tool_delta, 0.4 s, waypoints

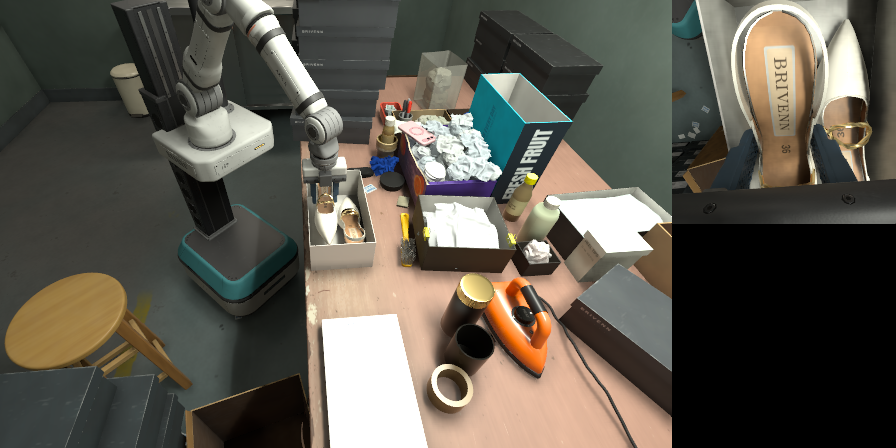R -21 638 700, 0 100 0, 99 0 10, 46. Camera 742, 1 73 69, 100 -2 0

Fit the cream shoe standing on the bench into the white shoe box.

R499499560500500500494
